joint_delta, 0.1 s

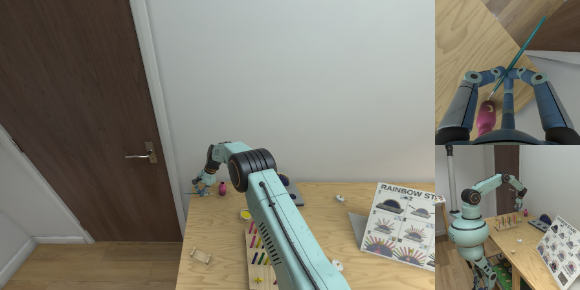R joints -2 62 59 23 56 -13, 652 109 71, -1 33 -94, 100 3 1, 4, tips 0 -12 147, 7 6 145, -6 6 145. Torso joints 317. Base. Head -15 35. Camera 54 186 787, 79 -22 -57, -27 -96 0

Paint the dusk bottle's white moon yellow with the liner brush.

R523503494556525450496t500508496i495495496m506495496 B500500500
